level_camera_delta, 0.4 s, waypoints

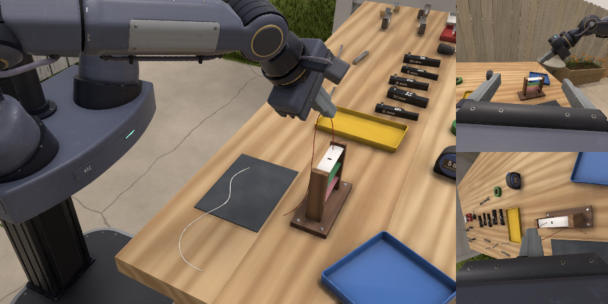R 156 365 605, 56 75 34, -43 62 -66, 0. L 26 311 880, 59 7 -81, -80 -6 -59, 110. Camera 1392, -1 60 80, 100 2 0

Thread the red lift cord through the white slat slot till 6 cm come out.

R496512499500500500500 L500500500500500500500
